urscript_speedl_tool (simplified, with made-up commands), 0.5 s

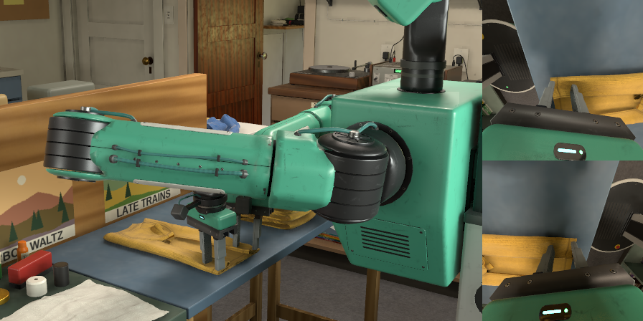R 16 558 1402, -4 100 -7, 95 2 -30, 34. L -53 556 1295, 4 100 7, -65 -3 76, 33. Base. Camera 579, 0 25 97, 100 -1 0

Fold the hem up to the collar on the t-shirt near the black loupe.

right: speedl(in_tool([0.000, 0.002, 0.014, 0.00, 0.00, 0.00]), a=5)
right: rq_move(175)
left: speedl(in_tool([0.000, -0.001, 0.014, 0.00, -0.01, 0.00]), a=5)
left: rq_move(179)
set_base([0.000, 0.000, 0.000])
